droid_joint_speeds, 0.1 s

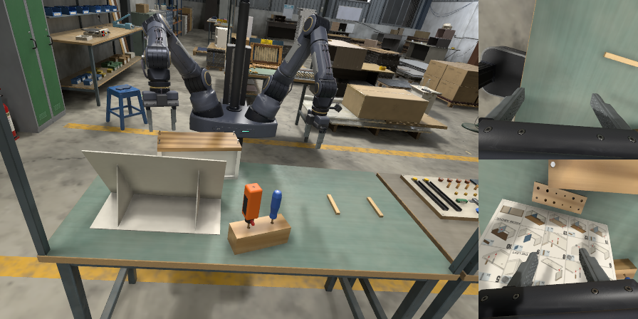R joints 18 36 27 71 -34 68 -8, 595 -271 285, 20 7 -98, -34 94 0, 64. L joints -1 18 -18 108 -18 51 -83, 408 327 203, 0 0 -100, 98 19 0, 104. Torso joints 590. Base. Camera 1473 -78 682, -87 8 -49, 3 99 11

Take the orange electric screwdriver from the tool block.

[0.00, 0.01, 0.00, -0.01, 0.00, 0.00, 0.00, 0.42, 0.00, 0.01, 0.00, -0.01, 0.00, 0.00, 0.00, 0.06, 0.000, 0.029, 0.129, -0.01]
